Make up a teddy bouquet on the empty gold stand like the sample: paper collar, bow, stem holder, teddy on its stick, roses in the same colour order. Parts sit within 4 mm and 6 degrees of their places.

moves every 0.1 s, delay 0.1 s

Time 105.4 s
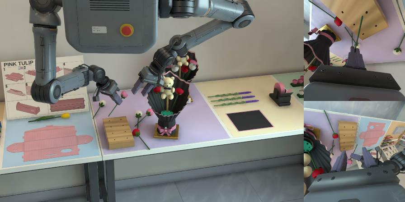C531 R479749680442581506428451451048e589658682 L458777707551582526437515576002e389710618

R498507482501502510500 L515492448519525493500
R499504490501501506500 L515486449521527495500
R500502495 L513482456521525496500
L510481466519522497500
L507484477514516498500
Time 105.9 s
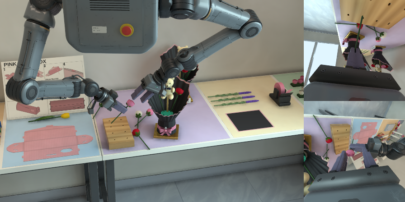C531 R478751675434575508432445452048e591662674 L465770681571566525480486597002e372701606

R500500500 L504490488508509499500
L502496495
hold
hold
hold
R496505501
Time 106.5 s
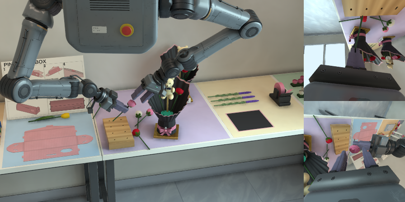C531 R478751675434575508432445452048e591662674 L467767678573564523487479597002e369699605

R491511501
R487514501
R486515501500500500495
R489512501
R494507501
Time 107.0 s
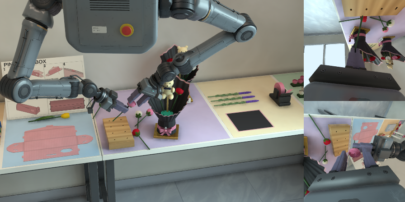C531 R473758675434575508432445452048e585669678 L466767678573564523487479597002e370699605

R498503501500500500495
hold
R500500499500500500495
hold
R500500499500499500495
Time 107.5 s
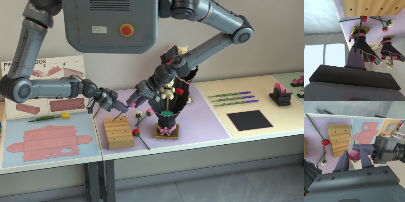C531 R472759676434575508432445452035e585670678 L467767678573564523487479597002e369699605

R500500500
R500500500500500500495
hold
R500500500500500500505
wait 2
L500500500500500500516
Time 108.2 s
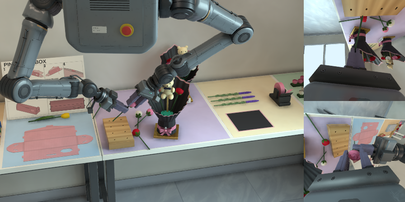C531 R472759676434575508432445451034e585670679 L467767678573564523487479597002e369699605

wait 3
R500500500500500500505
R500500500500500500505
R500500500500500500505
R500500500500500500505
R502497499499501501500 L498498500
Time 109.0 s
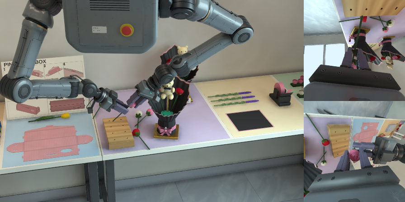C531 R472759676434575507432445451030e585670679 L467767678573564523487479597018e369699605

R506492498496501501500 L493495499
R513484496490503500500e512480499 L486493502498497502500
R521475494483506500500e518470496 L479492508494492503500
R532471493478508499500 L474496517491488504504e498498497
R541472494474510499500 L470502528488484506500
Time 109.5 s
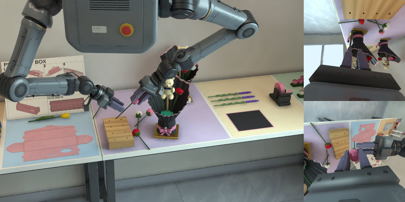C531 R479750673433575498430436468029e593657675 L459764680569568525480485597018e366697603

R548476497474512498500 L470507538488481506500
R553482501477513496500 L471512544489480506500
R555489505481514494500 L473515546489481506500
R557495511484515493500 L475517548491482506500
R556499517487516491500 L477518548492482506500
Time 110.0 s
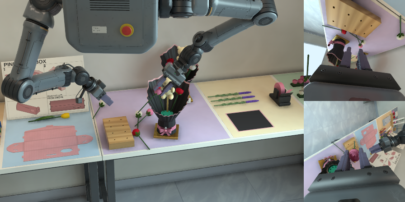C531 R507740673435574483424437514029e604640654 L443770703551581531448500585022e372705615

R554503523490517490500 L478520547493482505500e521515529
R548508530494518488500 L478521547494482505500
R539511538498520486500 L479522547494481505500
R527514540502520485500 L479524547494480506500
R514517537504517487500 L480526547495479506500
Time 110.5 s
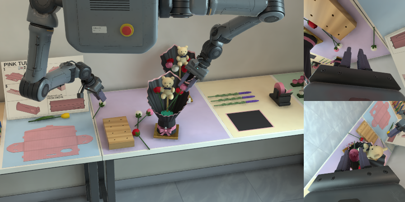C531 R533743689448585494424458549029e605636649 L432782729531589534421504561022e383712633

R503519527504511490500 L483528543496479505500
R496520515502506494500 L486530537497480504500
R494516506501503498500e496506517 L491529529498484503500
R497509501 L496525519499490503500
R499503501 L499517510500495502500
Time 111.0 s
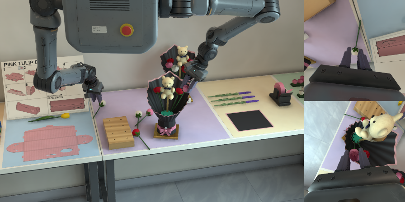C531 R534753699459591505427465559029e603639658 L424797750512593535405501530022e390713652

L500510504
L499504502
L500501500
hold
hold
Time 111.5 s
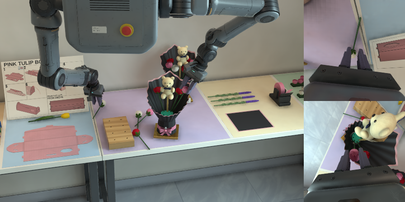C531 R533753699459591505427465559029e603640658 L424801752510593535404500528022e391713654

hold
R498504500 L501505500
R496508500501499499500 L502511501
R495511500 L502518505
R494513501 L502522508
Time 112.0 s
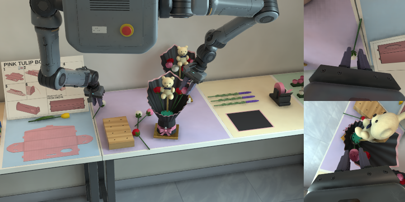C531 R532756699460592505426465558029e602641660 L425805752510593535404500528022e393713658

R494513501 L502518507
R494512501 L501511505500500500478
R496509500 L500506502
R498505500
R499502500
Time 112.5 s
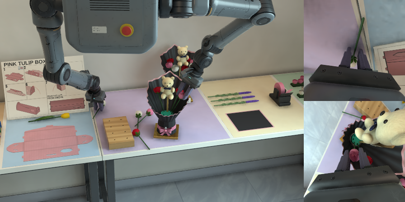C531 R530762700460592505426465558029e600645665 L426812755510593535404500528021e396712663

hold
hold
hold
hold
hold
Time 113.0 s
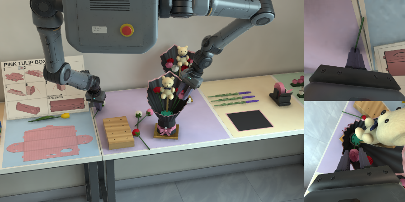C531 R530762700460592505426465558029e600645665 L426812755510593535404500528002e396712663

R499500500
hold
hold
hold
R500500500500500500510
R500500500500500500509
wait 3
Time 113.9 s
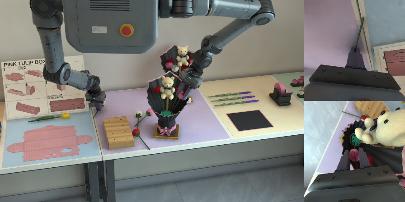C531 R529762700460592505426465558039e600645665 L426812755510593535404500528002e396712663

hold
R501498499 L500498499
R503494498 L500492497
R506488495501500502500 L501485494500503499500
R509484487502500504500 L502478489500507499500
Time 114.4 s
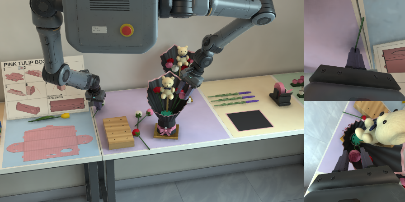C531 R531759699459591506427464558038e602643661 L426808754511593535404500530002e394712660

R508484478503498507510 L505473483500513498500
R502488468507496510500 L511471477501522496500
R492493465512493513500 L515472472503528494500
R479495471517490513500 L519474466504531493500
R466496481519489512500 L523476463505531492500
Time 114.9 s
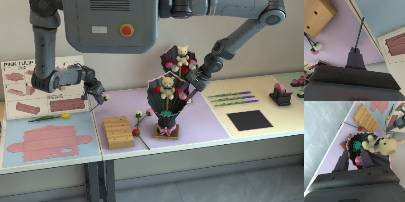C531 R528753683442580516430441541048e605637644 L432793740532590530425505566002e384713646

R455497490520489509500 L525477461506531491500
R448499496520490506500e494527520 L527478458508531490500
R444500499518492503500 L528478455510530489500
R442501500516494501500 L530478454511529488500
R442502501514496500500 L530478454512528487500
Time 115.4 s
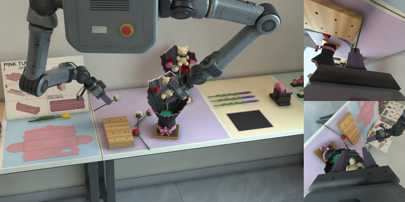C531 R500752681431565530433426505048e601653655 L447780716561577517474499596002e375711637

R445503500511497500500 L530478454514527487500
R453503499509498499500e476540521 L528478454515525487500
R465502499506499499500 L526479458515522487500
R480501499503500499500 L522482465514518489500
R492500500502500500500 L516486475511514492500e498498491
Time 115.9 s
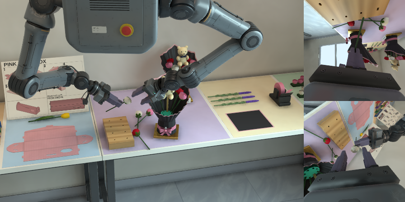C531 R477754681430561537432427492048e590672664 L461769693582558504514473595002e369708629

R498500500 L510492485506508495500e500499495
L504496494503503497500
hold
hold
hold
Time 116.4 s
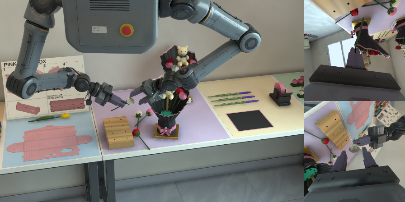C531 R476754681430561538432427491048e590672664 L463766689585553501520467592002e369707627

R496504503500500499500
R491508505
R486511506 L500500500
R486512507500500500495
R489509506
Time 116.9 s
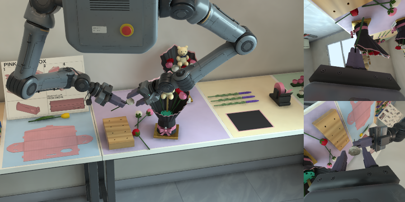C531 R471758684430561538431428491048e585678667 L463766689585553501520467592002e369707627

R494506503
R498503501
hold
R500500500500500500495
hold
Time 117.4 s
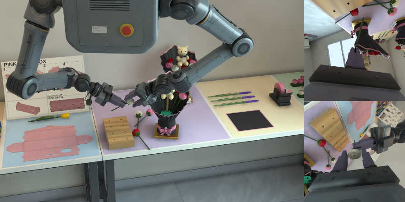C531 R470760685430561538431428491038e583679668 L464766689585553501520467592002e369707627

R500500499500500500495
hold
R500500500500500500495
hold
R500500500500500500495
hold
hold
L500500500500500500515
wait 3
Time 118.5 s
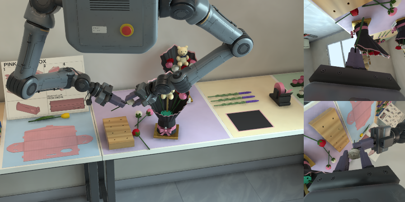C531 R470760685431561538431428491034e583679668 L464766689585553501520467592013e369707627

hold
R500500500500500500495
R500500500500500500495
hold
R503498499500499499505 L498499500
R508495496502498498500 L494496500
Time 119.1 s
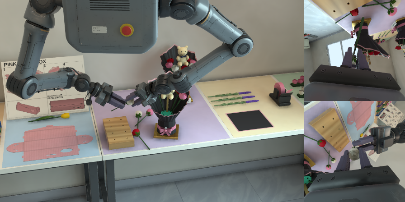C531 R470759685431562537431428490030e584679668 L463766689585553501520467592017e369707627

R518490492506496496500e512487494 L491494500
R529485486511493493500e520479487 L489493500
R540483483515491489500e526474472 L491494500
R547482481518490485500e529468463 L494496500
R550482480517489483500e526462464 L497498499
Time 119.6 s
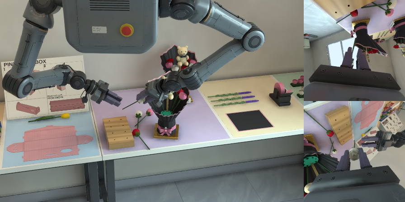C531 R488751677436565542423446466029e595666656 L458763689585553501520467592017e365706626

R551484481515488482500e523457464
R551487486512488481500
R551489491509489479500
R547492500506488478500
R541497510502487477500
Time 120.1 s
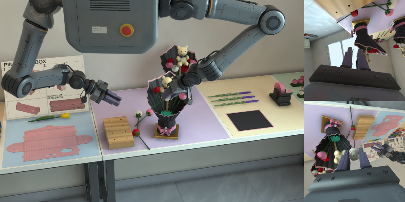C531 R516744670454577543421487440029e605641640 L458763688585553501520467592017e365705626

R533501519500487478500
R524503525499486481500
R515507526498488485500
R507511525498491489500
R500515520499493493500
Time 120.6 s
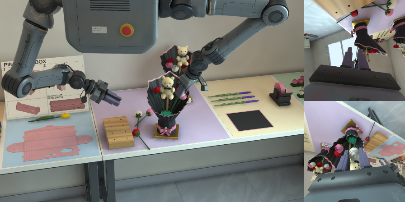C531 R528747682472590533437509423029e605636641 L458763689585553501520467592017e365706626

R497517513
R497515507500499499500
R498509503
R499503501
R500501500
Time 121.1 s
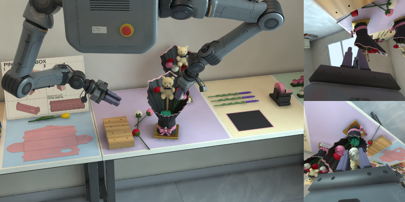C531 R527753687474591532440511421029e604643646 L458763689585553501520467592017e365705626

hold
hold
hold
R499504501
R498508502
R497511503
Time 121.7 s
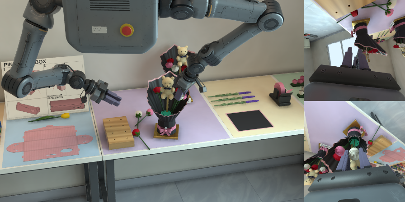C531 R526755687474591532440511421029e604644647 L458763689585553501520467592017e365706626

R496513505
R496513506
R496511505
R498508503
R499505501
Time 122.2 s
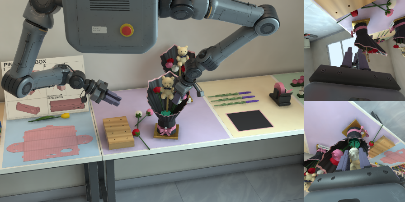C531 R524762689474591532440511421029e602650652 L458763689585553501520467592017e365705626

R500502501
hold
hold
R500500500501500500510
R500500500501500500509
hold
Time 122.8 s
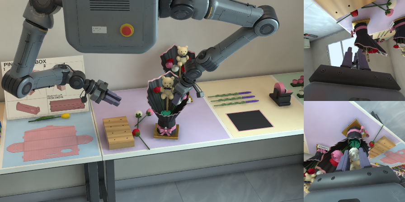C531 R524762690474591533440511421029e602650652 L458763689585553501520467592017e365706626

hold
hold
hold
R500497499
R502492496
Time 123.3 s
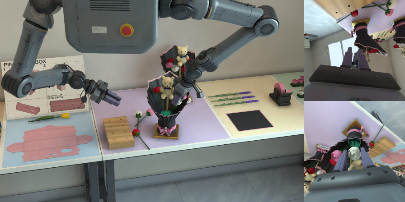C531 R524761689474591533440511421038e602650651 L458763689585553501520467592017e365706626

R506485491
R509478484
R511478475500500500508
R512483466
R512491460
